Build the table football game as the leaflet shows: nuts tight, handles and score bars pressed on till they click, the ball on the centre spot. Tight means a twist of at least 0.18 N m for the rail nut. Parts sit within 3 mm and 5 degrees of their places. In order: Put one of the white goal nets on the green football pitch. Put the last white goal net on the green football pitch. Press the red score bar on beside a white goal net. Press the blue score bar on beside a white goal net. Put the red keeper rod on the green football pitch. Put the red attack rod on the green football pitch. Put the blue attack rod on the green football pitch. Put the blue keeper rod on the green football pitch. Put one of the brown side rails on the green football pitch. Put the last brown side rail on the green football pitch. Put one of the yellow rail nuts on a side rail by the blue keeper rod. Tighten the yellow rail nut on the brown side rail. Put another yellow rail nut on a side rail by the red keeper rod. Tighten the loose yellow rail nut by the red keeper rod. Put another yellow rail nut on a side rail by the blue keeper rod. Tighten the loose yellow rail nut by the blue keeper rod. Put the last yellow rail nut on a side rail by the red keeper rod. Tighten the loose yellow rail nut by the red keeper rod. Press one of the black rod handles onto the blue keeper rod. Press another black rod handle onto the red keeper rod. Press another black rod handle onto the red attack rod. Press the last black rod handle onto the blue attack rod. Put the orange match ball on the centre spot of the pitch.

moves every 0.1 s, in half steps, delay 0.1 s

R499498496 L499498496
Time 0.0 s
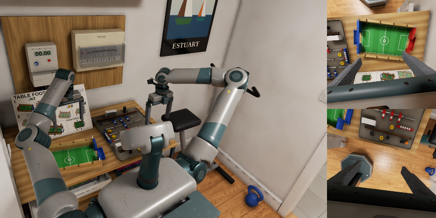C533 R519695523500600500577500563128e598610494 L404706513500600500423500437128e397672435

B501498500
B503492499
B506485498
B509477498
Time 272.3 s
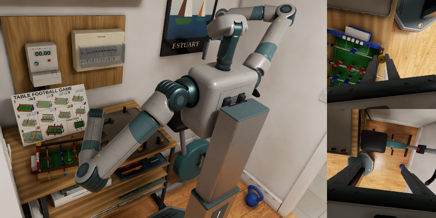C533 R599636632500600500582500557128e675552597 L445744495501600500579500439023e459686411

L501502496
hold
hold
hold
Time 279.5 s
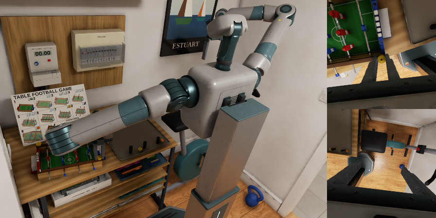C533 R599636632500600500582500557128e675552597 L447749498500600500593500536023e433651419

hold
hold
hold
hold
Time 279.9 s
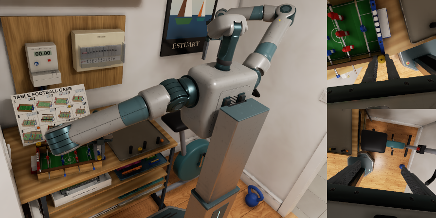C533 R599636632500600500582500557128e675552597 L447749498500600500594500535023e433651419

L504500499500500500515
L504500499500500500512
hold
hold
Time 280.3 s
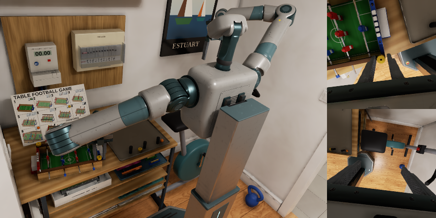C533 R599636632500600500582500557128e675552597 L447749498500600500594500535035e433651419

L500498500500480500500
L500498498500436500500
L502498498500396500500
L502498498502370500500
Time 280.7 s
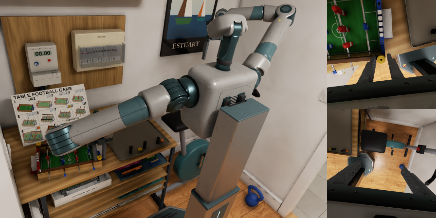C533 R599636632500600500582500557128e675552597 L447749498500600500589500545035e433652419

L502498500502360500500
L502498500500358500500
L502498500500356498500
L502498498500356498500
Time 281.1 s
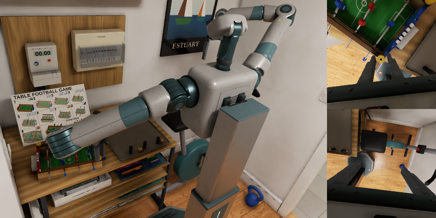C533 R599636632500600500582500557128e675552597 L447749498500600501524499597035e434653418

L502500498500356500500
L502500498500356500500e515526492
L502498500500356500500
L502498498500356498500
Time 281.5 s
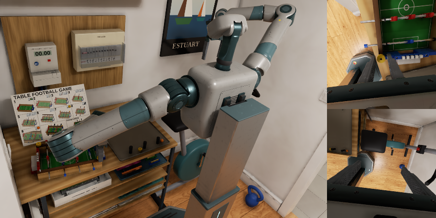C533 R599636632500600500582500557128e675552597 L447749498500600501446499584035e436656417

L500498498500356498500
L502500498500356500500
L502500498500356500500
L502498500500356500500
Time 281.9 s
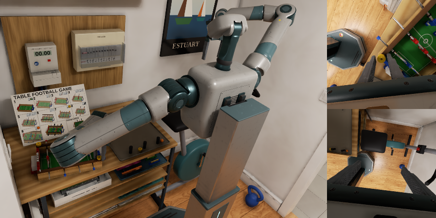C533 R599636632500600500582500557128e675551597 L447749498500600501402500518035e438660415

L500498498500356498500
L502498500500358498500
L502500498500358498500
L502500498500356500500e533550493
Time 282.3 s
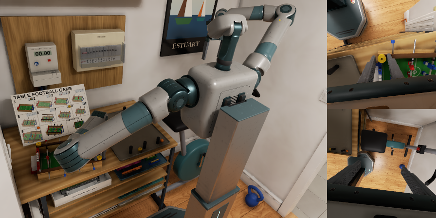C533 R599636632500600500582500557128e675551597 L447749498500600501419501441035e441665414

L502500498500356500500
L502498498500356500500
L502498498500356500500
L502498498500356500500
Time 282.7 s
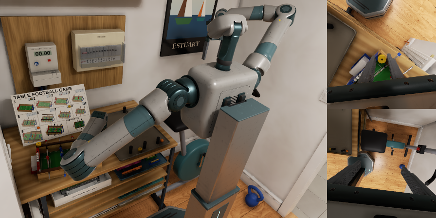C533 R599636632500600500582500557128e675552597 L447749498500600501488501401035e447673413

L502500500500356500500
L500498500500356500500
L502500498500378500500
L502500498500420500500
